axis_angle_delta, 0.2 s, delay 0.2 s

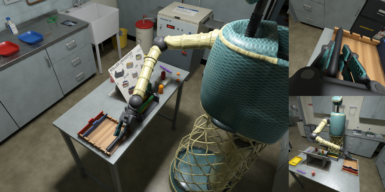R 580 355 61, 13 80 -59, 99 -16 0, 24. Base. Camera 134 951 1105, 30 -65 -70, -91 -42 0

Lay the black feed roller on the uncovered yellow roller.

position: 0.0 0.0 2.1; rotation: 0.13 -0.90 -0.41 0.1; gripper: 0.0
base: 0.0 0.0 0.0
